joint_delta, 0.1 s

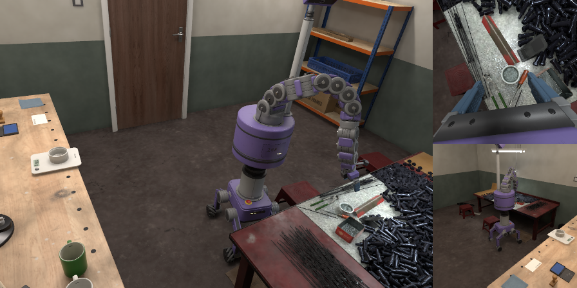R joints -20 19 -21 26 118 12 40, 417 386 214, 3 46 -89, 100 -6 0, 94. Torso joints 88. Base. Camera 1424 -847 1241, -79 31 -53, 30 95 10

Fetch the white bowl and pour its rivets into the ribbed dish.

R550532494476503489441500 B500500500
